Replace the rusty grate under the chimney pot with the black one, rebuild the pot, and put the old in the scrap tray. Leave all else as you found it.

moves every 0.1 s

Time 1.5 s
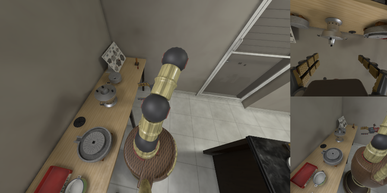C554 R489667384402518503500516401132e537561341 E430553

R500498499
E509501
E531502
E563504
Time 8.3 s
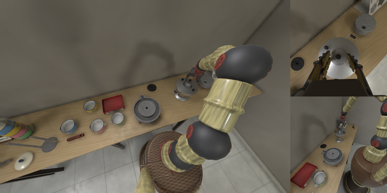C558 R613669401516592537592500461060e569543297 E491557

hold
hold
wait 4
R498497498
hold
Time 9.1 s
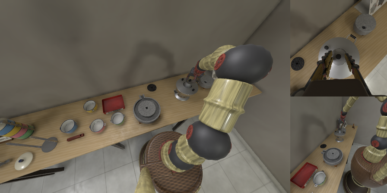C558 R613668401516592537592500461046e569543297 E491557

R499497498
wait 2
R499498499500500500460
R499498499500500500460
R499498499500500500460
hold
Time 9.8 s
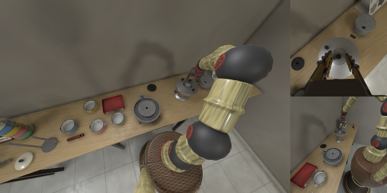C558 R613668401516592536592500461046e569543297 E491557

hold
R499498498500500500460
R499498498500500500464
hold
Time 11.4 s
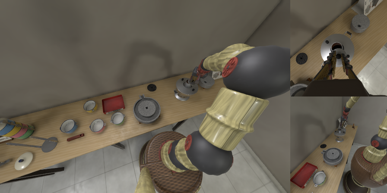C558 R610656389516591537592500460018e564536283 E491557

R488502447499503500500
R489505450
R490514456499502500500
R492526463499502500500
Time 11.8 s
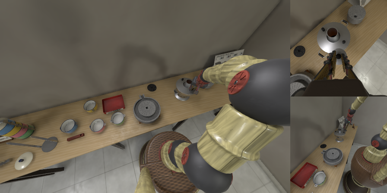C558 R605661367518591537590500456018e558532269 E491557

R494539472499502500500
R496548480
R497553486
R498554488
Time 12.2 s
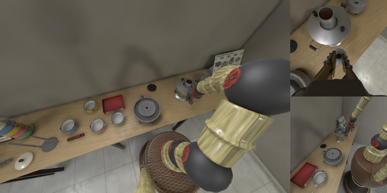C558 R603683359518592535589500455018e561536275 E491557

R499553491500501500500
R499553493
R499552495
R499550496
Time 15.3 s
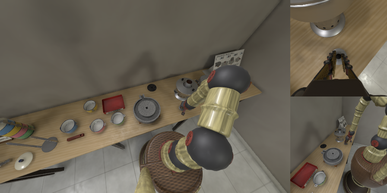C558 R603723356518592536589500454018e574561300 E491557

hold
hold
hold
hold
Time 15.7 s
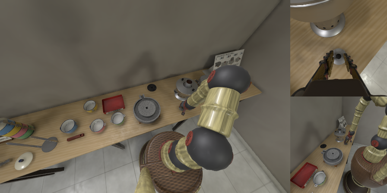C558 R603723356518592536589500454037e574561300 E491557

hold
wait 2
R500483499500500500540
R500466500500500500540
R500451501500500500540
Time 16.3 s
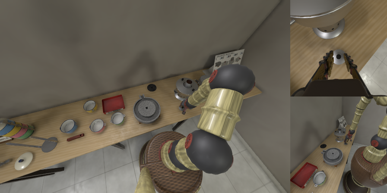C558 R603716356518592536589500454038e572556295 E491557

R500446502500499500540
R501443507500499500540
R502444511500499500540
R504446517500499500540
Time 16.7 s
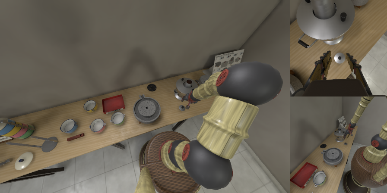C558 R603693360518591537589500455059e565544282 E491557

R505448522500499500535
R506451528500499500500
R507456532500499500500
R507467530500498500500
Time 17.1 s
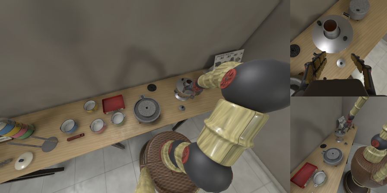C558 R606673371518591537590500457094e562538277 E491557

R506476527
R506479528501499500500
R506477533501499500500
R507478537501498500500
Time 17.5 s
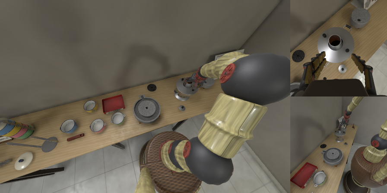C558 R609663384517591537591500459094e563538282 E491557

R508481539501498500500
R507491531
R504501519501499500500
R501503507
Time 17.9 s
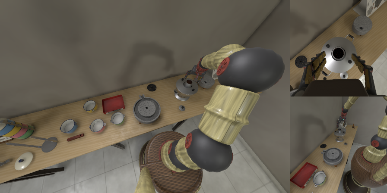C558 R612660397516591537592500460094e566541289 E491557

hold
R499498498501500499500
hold
R499499499
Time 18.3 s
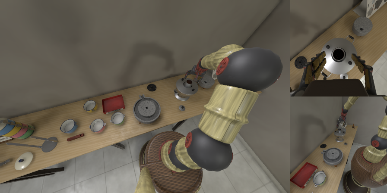C558 R612660398516591538592500461094e566541290 E491557

hold
hold
R498498498
hold
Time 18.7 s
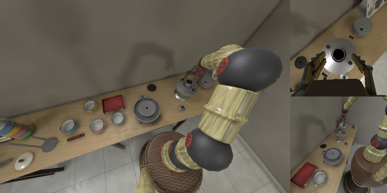C558 R612660398516591538592500461094e566541290 E491557

hold
hold
R501509504500500500486
R503519508
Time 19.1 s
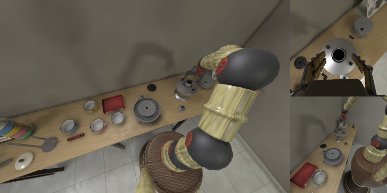C558 R612663399516591538592500461094e567542292 E491557

R503525507
R501522503
R499518498
R499512497
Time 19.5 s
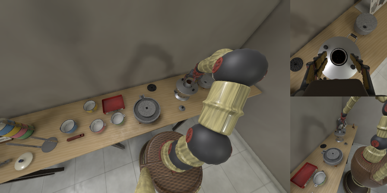C558 R613673400516591538592500461081e569546297 E491557

R499506498
hold
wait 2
R499498498500500500467
hold
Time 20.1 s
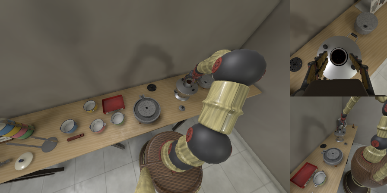C558 R613674401516591538592500461080e569547298 E491557

hold
hold
hold
hold
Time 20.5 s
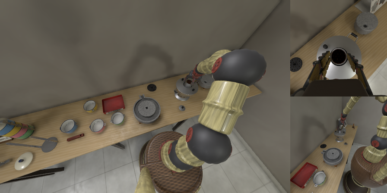C558 R613674401516591538592500461062e569547298 E491557

hold
hold
hold
hold
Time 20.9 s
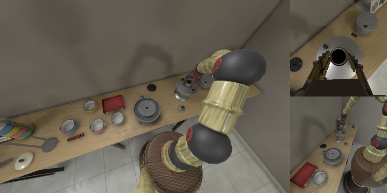C558 R613674401516591538592500461062e569547298 E491557

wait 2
R500491499
R500484499
R503476498
R506472495501502500500
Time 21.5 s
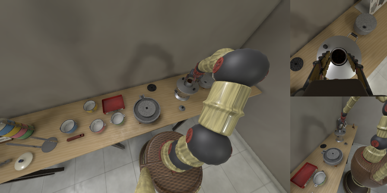C558 R613671400516591538592500461062e569545295 E491557

R515474490501504500500
R525480486501505499500
R534488482500506499500
R538492480500507500500
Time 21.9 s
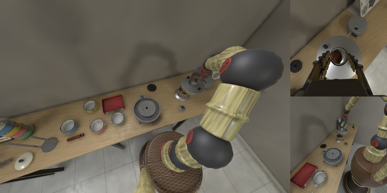C558 R623663395519591537589500454062e570542291 E491557

R534495481500507500500
R528498483500506499500
R522498486500505499500
R520499487501505500500
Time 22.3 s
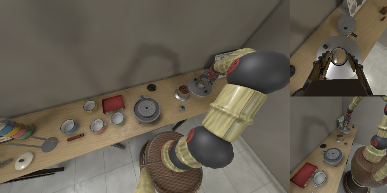C558 R635663389522591535585500447062e574543289 E491557

R524501486501505500500
R529506483500506499500
R534513481500507499500
R535521481500507499500
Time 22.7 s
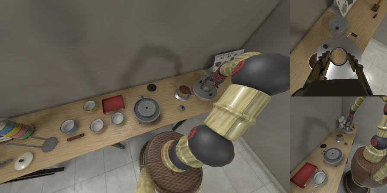C558 R646666383525591533580500440062e579544290 E491557

R530530482500506500500
R524536485500505500500
R515538489
R508535494500502499500
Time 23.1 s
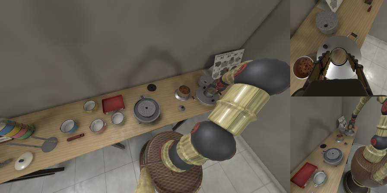C558 R659683376527591531575500434062e587552294 E491557

R502529496
R499522498
R498516498
R499511499
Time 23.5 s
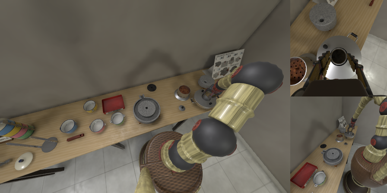C558 R660695375528591531574500433062e592557298 E491557

R499505499
hold
hold
R498500498500500500518
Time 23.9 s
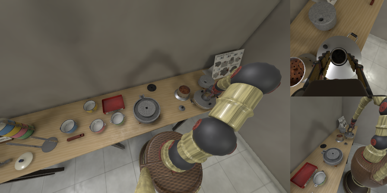C558 R661696376528591531574500433062e592558299 E491557

hold
hold
hold
hold
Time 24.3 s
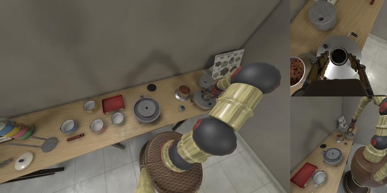C558 R660697375528591531574500433071e592558299 E491557

R500498499
hold
hold
hold
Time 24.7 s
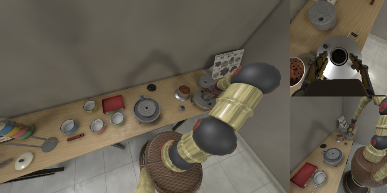C558 R661697375528591531574500433080e593558299 E491557

R499484499500500500466
R497470500
R489464503500498500500
R478469508500496500500
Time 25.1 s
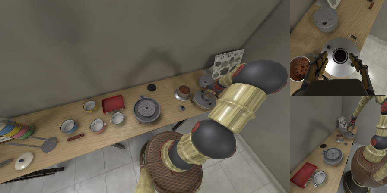C558 R657686377527591531576500434079e589553296 E491557

R465479515500494500500
R456490519500492500500
R456497519500491500500
R461500517500492501500
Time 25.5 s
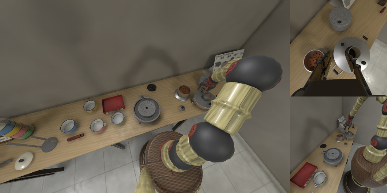C558 R641682385524591534582499443048e581550296 E491557

R467501513501494501500
R469502512501494500500
R464505514501493500500
R456509518500491500500
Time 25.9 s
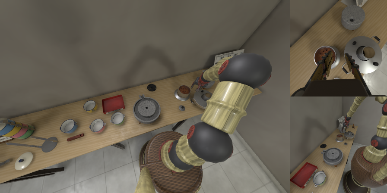C558 R626685391521591537587500452046e576550298 E491557

R455516519500491501500
R460520517500492501500
R473522510501495500500
R486519504501497500500
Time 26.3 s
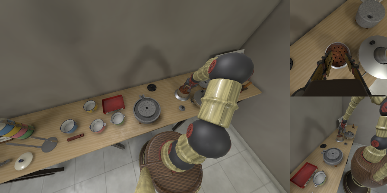C558 R612694397517591538592499460046e573553304 E491557

R495510500
R498501500
hold
hold
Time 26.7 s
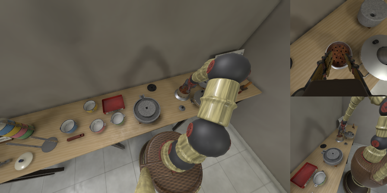C558 R611696398517591539592500461046e573555306 E491557

R502509504500500500486
R504519509
R503525507
R501522503
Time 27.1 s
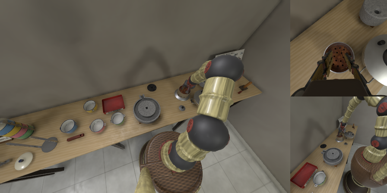C558 R613703401516591538592500461045e575560311 E491557

R499518498
R499512497
R499506498
hold
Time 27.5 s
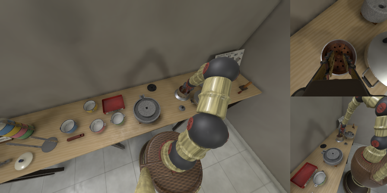C558 R612710401517591539592500461032e576564314 E491557

hold
hold
hold
R500498499500500500468
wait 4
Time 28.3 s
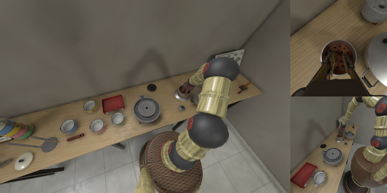C558 R613710401517591539592500461024e576564314 E491557

hold
hold
hold
hold
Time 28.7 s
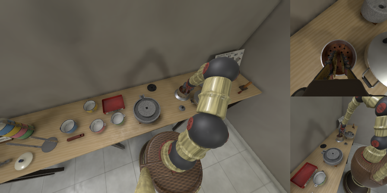C558 R613710401517591539592500461013e576564314 E491557

hold
hold
hold
R499487499
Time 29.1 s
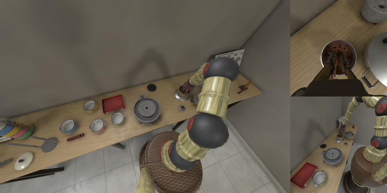C558 R613710400517591538592500461013e576564314 E491557

R499476499
R500467500
R498466499
R491466504501498500500
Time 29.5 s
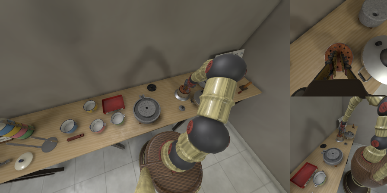C558 R612698401516591539592500461013e574558309 E491557

R482467511500496500500
R470476519500494500500
R460487524500492500500
R457498525501492500500
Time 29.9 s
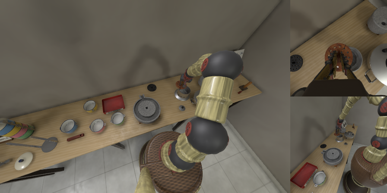C558 R598690410513591539595500470013e568554309 E491557

R461503523501493500500
R469505517501494500500
R474505513501495501500
R471508515501494501500
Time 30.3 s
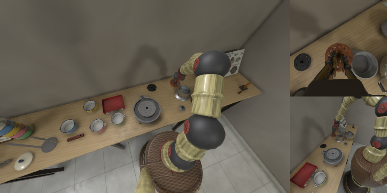C558 R586694417509591541598500478013e564557314 E491557

R465514520500493500500
R461522523500493500500
R462529522501494500500
R469536517501495500500
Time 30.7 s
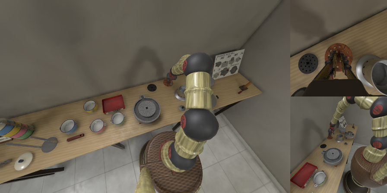C558 R570705427505591541599500488013e559566323 E491557

R476540512501496500500
R486538506
R494533501501499500500
R498523499
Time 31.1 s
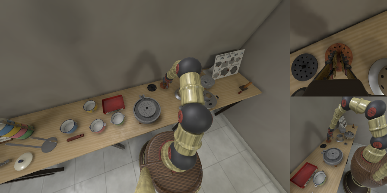C558 R565722430504591541600500491013e556578332 E491557

R500515498
R501505499
hold
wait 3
R501499499
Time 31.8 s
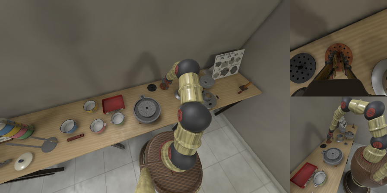C558 R565725430504591542600500491013e556581334 E491557

hold
hold
hold
R500497499
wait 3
R500498499500500500519
hold
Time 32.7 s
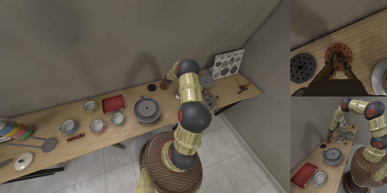C558 R565725430504591542600500491013e556581334 E491557

hold
hold
hold
R500499499
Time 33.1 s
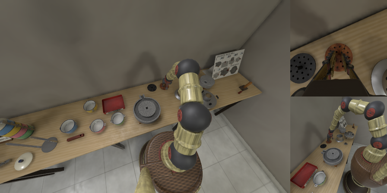C558 R565725431504591542600500491028e556581334 E491557

hold
hold
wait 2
R501486499500500500514
R500473498
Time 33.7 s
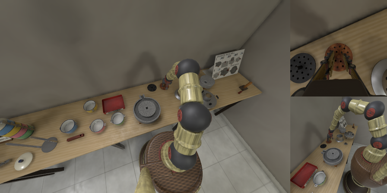C558 R565723430504591542600500491032e556580334 E491557

R493463497501498500500
R484464495500497500500
R471471493500496500500
R463480491499494500500
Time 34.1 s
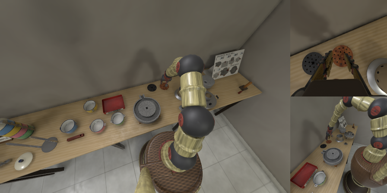C558 R558709429503590543600500494046e553570328 E491557

R464489490499494500500
R470492492500495501500
R471496491500495501500
R469496492500495500500
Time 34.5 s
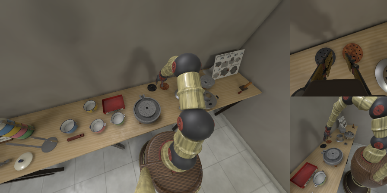C558 R544706425499591542600500503046e547567324 E491557

R464500490500494500500
R462505489500493500500
R471510492500495501500
R484511495500497501500
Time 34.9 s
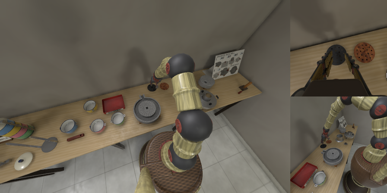C558 R531708423496591542599499510046e541567324 E491557

R495508497
hold
R501498499
hold
